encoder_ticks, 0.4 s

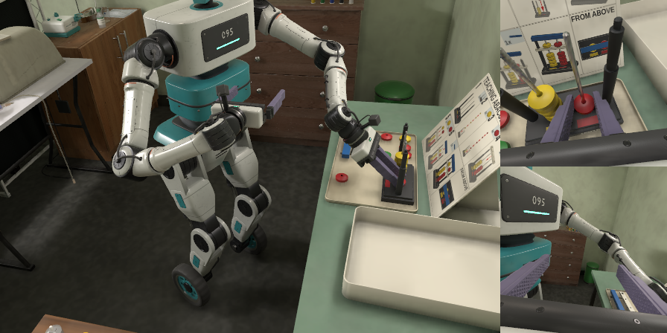R joints 28 39 -14 105 -46 89 -62, 345 -99 1110, -34 94 -7, 94 35 3, 128. L joints 70 10 -91 63 24 -70 -91, 702 104 848, 71 24 -67, 32 -95 0, 37. Torso joints 374. Base. Camera 1070 -919 1645, -56 59 -58, 75 65 -6
2370,2497,1885,3243,1523,3061,1338,128,2841,2158,1016,2770,2322,1251,1010,37,374,0,0,2048

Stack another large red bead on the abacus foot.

2370,2497,1885,3243,1523,3061,1338,128,2841,2158,1016,2769,2322,1253,1010,52,374,0,0,2048
